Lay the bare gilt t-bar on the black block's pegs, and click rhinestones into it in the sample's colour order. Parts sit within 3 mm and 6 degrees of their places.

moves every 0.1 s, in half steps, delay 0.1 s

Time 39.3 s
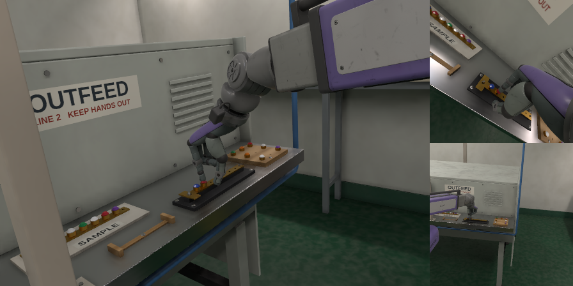C516 R490566405502600499421502562008t515529622i515567623m506537587r491531578l482532570e526511371

R502514499
R502506499
R502500499
R504492499
R506488502
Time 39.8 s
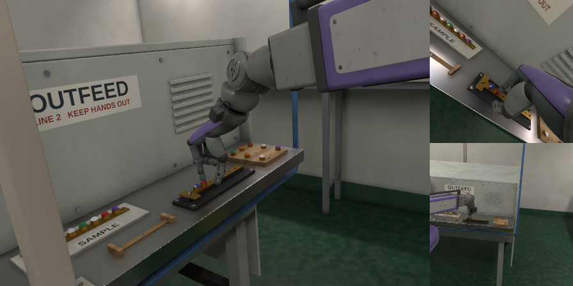C516 R490565405503600498421503561008t515528622i515567623m506537587r491531578l482532570e526510371

R508488508
R514492518500500500500
R523498529
R537502545
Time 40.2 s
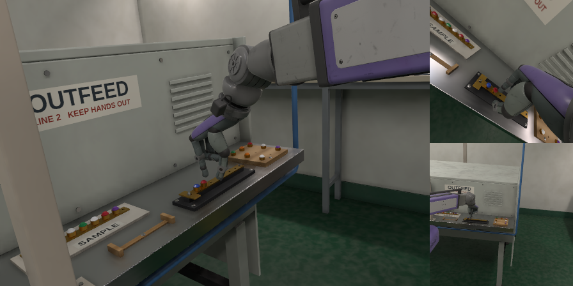C516 R492563407503600498421504561008t515528622i515566623m506537587r491531578l482532570e527508373

R548502561
R558502576
R566504586
R568504587
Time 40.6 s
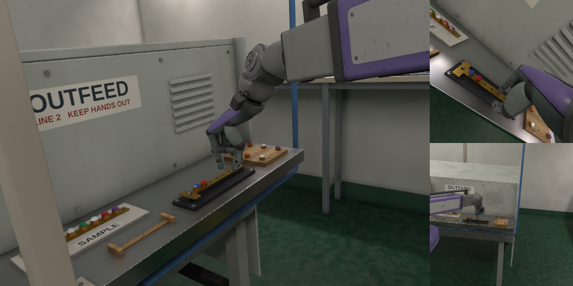C516 R503564422503600497421504561008t515528622i515566623m506537587r491531578l482532570e537509388

R566502584
R558502576
R551502566
R542502553
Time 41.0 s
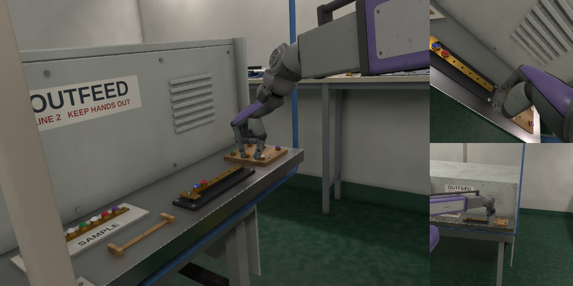C516 R514565437503600497421504561008t515528622i515566623m506537587r491531578l482532570e544510401

R531504538
R520510524
R511514513
R505514505
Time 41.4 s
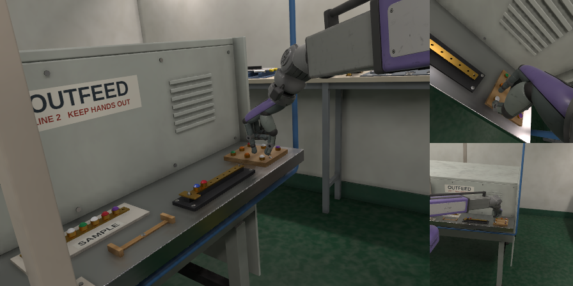C516 R521567446503600497421504561008t515528622i515566623m506537587r491531578l482532570e550512410

R502512501
R501508498
hold
hold
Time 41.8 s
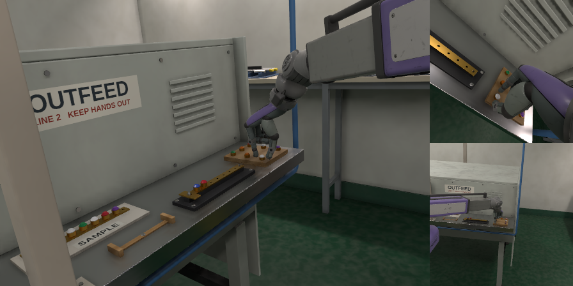C516 R522569447503600497421504561008t515528622i515566623m506537587r491531578l482532570e550514410

hold
hold
R503500497t500502500i500498500
R505500495t500505500i501495499
Rt500505500i501495499
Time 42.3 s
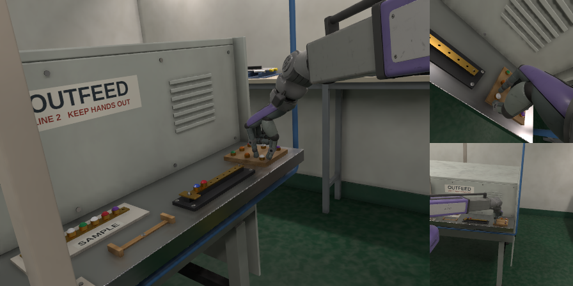C516 R522570447503600498421504561006t515529622i515565623m506537587r491531578l482532570e550514410

Rt500505500i500498500
Rt500505500i499506501
R501500498t500504500
Rt500505500
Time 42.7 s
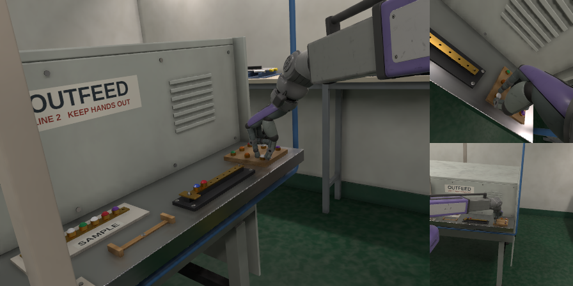C516 R522570446503600498421504561000t515536622i515566623m506537587r491531578l482532570e551514409

Rt500505500i500502500
R500500500t500505500
Rt500502499i500496500m500499499r500500499l501500500
Rm500499498r500500498l501500499
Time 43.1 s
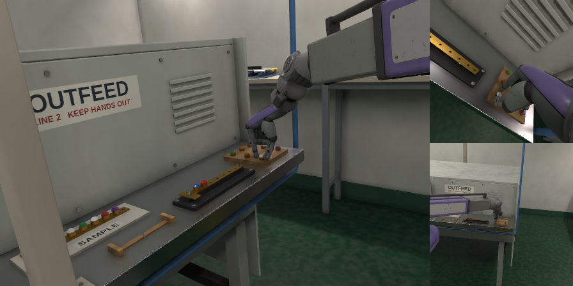C516 R522570446503600498421504561000t515539623i515568623m506537587r491531578l482532570e551514409

Rm500498497r500500497l501500498
Ri500499500m500499497
Rt500502499
Rr500499498
hold
Rl501500500
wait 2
R501494498
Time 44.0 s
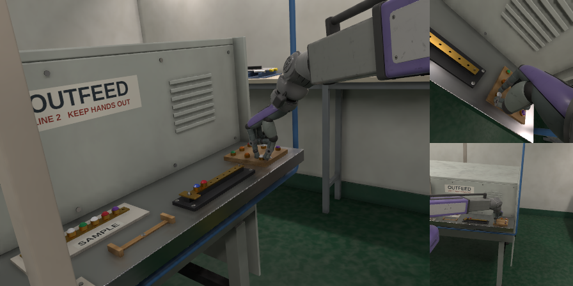C516 R522570446503600498421504561000t515538622i515566623m506536584r491530575l482531568e551514409

R501486498
R499478498i500499500
R494472492
R478474473
